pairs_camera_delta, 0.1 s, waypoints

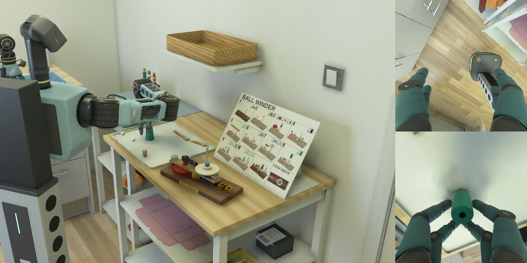R -244 -1 1954, 0 92 40, 7 40 -91, 32, tips 19 -22 131, 19 26 131, -19 7 131, -19 -7 131. L -799 -168 1829, 0 92 40, 94 14 -31, 112, tips 19 66 131, 19 -66 131, -19 -66 131, -19 66 131. Base. Camera 1620, 0 -92 -40

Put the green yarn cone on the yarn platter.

R: position x=+0 y=-4 z=-2 rotation rx=+0.2 ry=+0.1 rz=+0.3 grip=-17 thumb thumb_x=+0 thumb_y=+9 thumb_z=-3 index index_x=+0 index_y=-15 index_z=-4 middle middle_x=+0 middle_y=-12 middle_z=-6 ring ring_x=+0 ring_y=+12 ring_z=-6 | L: position x=+1 y=+0 z=+0 rotation rx=+0.1 ry=+0.0 rz=+0.1 | base forward=+0 left=+0 turn_left=+0.0
